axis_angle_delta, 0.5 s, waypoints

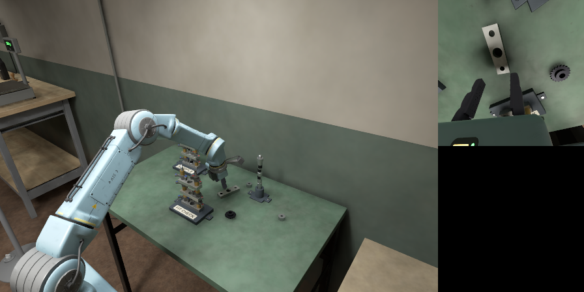R 715 36 73, 21 -6 -98, -33 -95 -1, 47. Base. Camera -26 -592 767, 67 58 -47, 63 -77 -5

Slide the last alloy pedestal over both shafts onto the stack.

position: 0.1 0.1 -2.7; rotation: -0.24 -0.67 0.70 0.3
base: 0.0 0.0 0.0
